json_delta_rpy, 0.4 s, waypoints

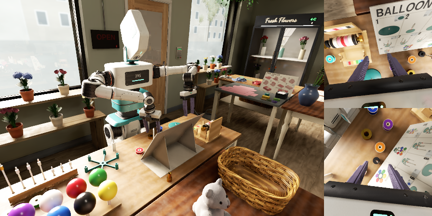R 405 -65 152, -10 25 -96, 88 47 3, 68. L 454 230 218, 15 0 -99, 0 -100 0, 63. Base. Camera 1174 -702 733, -68 63 -38, 67 74 3

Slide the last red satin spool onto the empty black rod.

{"right": {"position": {"x": -11.7, "y": -50.2, "z": -36.1}, "rotation": {"roll": 11.4, "pitch": 5.0, "yaw": -21.4}, "grip": 0.56}, "left": {"position": {"x": 0.3, "y": -0.8, "z": 0.0}, "rotation": {"roll": 0.1, "pitch": 0.0, "yaw": 0.0}}}
